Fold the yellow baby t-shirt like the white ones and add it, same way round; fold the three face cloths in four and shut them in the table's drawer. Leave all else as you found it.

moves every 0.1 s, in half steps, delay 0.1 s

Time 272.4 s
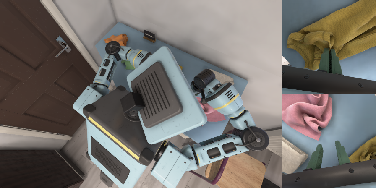C567 R561700327500600500405500468031e600661262 L509719355500600500596500528003e443665395

L492490523500474500500
L491492529500472500500
L487494533500472500500
L485494535500472500500
L485494535500472500500
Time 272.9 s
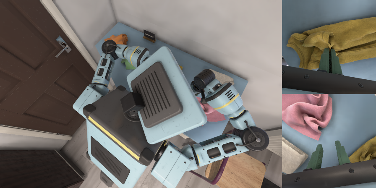C567 R561700327500600500405500468031e600661262 L506716362500600500587500549003e438664396

L483496538500472500500
L483498536500472500500
L483498532500472500500
L482500528500474500500e474492502
L480500526500482500500
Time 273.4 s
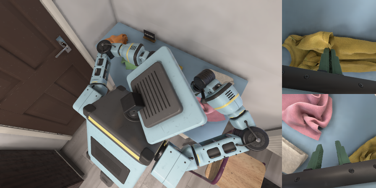C567 R561700327500600500405500468031e600661262 L502715371500600500571500570003e430664398

L480502522500490500500
L480506520500494502500
L482508520500494502500
L482510520500494500500
L481514518500494500500
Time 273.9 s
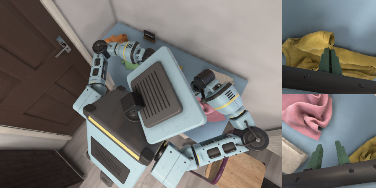C567 R561700327500600500405500468031e600661262 L497716377499600500563500577003e423664398

L481516516500494500500
L483514516500494500500
L489508509
hold
L500500500
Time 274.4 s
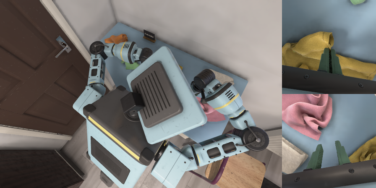C567 R561700327500600500405500468031e600661262 L492720381500600500560500580003e417666399

hold
hold
L493494507
L483490516
L478488518
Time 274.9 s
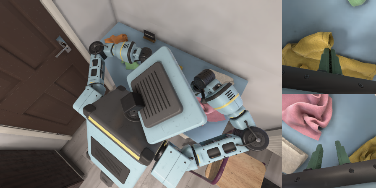C567 R561700327500600500405500468031e600661262 L491719382500600500560500580003e417666399

L477492516
L479494516
L481498518
L481498516
L479500516
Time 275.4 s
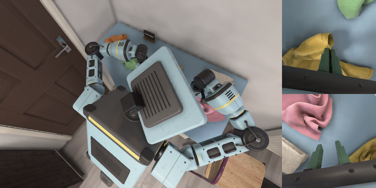C567 R561700327500600500405500468031e600661262 L485717387500600500560500580003e410666398

L481502516
L481506516
L481510516e478496496
L481514514e478498496
L483518514
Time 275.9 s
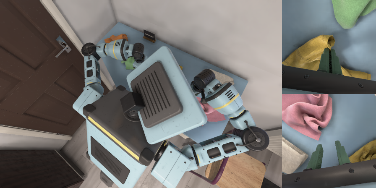C567 R561700327500600500405500468031e600661262 L480719391500600500560500580003e404667397

L483524514
L483526516
L483526512
L491516507
hold
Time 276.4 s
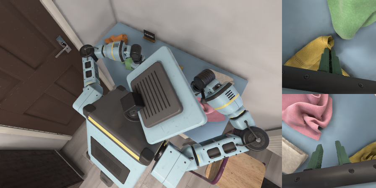C567 R561700327500600500405500468031e600661262 L476725394500600500560501580003e399669396

L500500500
hold
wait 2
R503500488 L502510498
R506498475500498500500 L504520496
R507498469 L503520494
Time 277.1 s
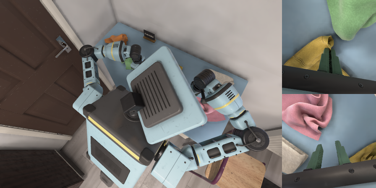C567 R561700326500600500405500468031e600661261 L476726394500600500560500580003e399670396

R505498469500496500500 L502512496500500500512
R505496469
R507496469500498500500 L500502500500500500526
R507498469500498500500
R507498469 L500500500500500500540
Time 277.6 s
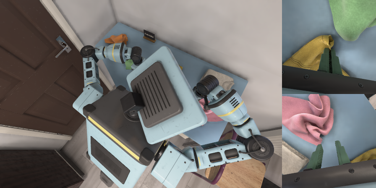C567 R563700318500600500406501466031e602662253 L476729393500600500560501580003e400671397

R505498469500498500500 L500498498500500500535
R505498469 L498498498500500498522
R507498469498498500500 L498496498498500496500
R507498469498496500500 L498494498495500494500
R505498471 L496490496495500492500
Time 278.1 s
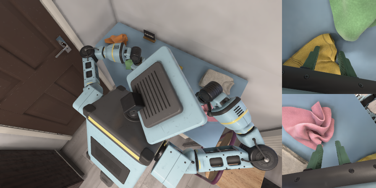C567 R564699309500600500407501464031e603663245 L476729393501600499560500580045e399671396

R505498471500498500500e501498466 L492486497495500492500
R505498469500498500500e499496466 L490480495493500493500
R507498469500498500500 L488476495493500493504
R507498469500498500500 L486472495495500492500
R505498469 L484470495495500492500
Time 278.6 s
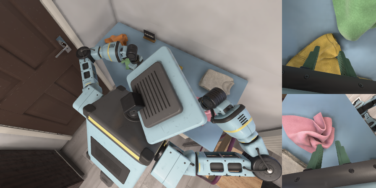C567 R566699301501600500408501462031e603663236 L474724392508599494560500580047e393671395

R505496469500498502500 L481468494493500493500
R506496473500496500500 L481468494493500495500
R504500482 L488480497
R501500494
L500500500500500500500
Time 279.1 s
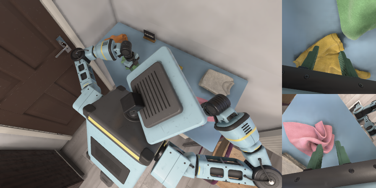C567 R568698294501600501409501460031e603664228 L469716390514599490560500580049e386670392

hold
L500502500
L498514502502500502500
L498528504502500504500
L498534504502500504500
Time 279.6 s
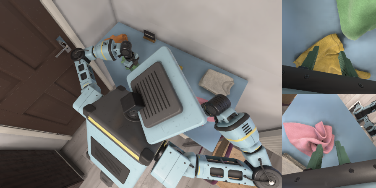C567 R568698294501600500408501460031e603664228 L469717391513599490560500580049e386670392

L499534506502500504497
L498534504505500506500e506502503
L498534504505500506500
L500532504504500504500
L499530506504500504500
